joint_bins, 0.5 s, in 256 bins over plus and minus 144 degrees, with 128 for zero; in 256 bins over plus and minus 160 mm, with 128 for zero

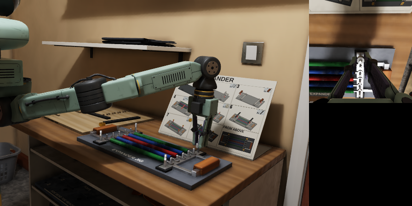R joints 80 104 -82 50 -84 105 -29, 608 -532 64, 0 1 -100, 0 -100 -1, 17. Torso joints 557. Base. Camera -178 -998 354, 75 64 -19, 66 -75 5

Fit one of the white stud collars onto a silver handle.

128 128 128 129 128 128 128 19 128 128 128 128
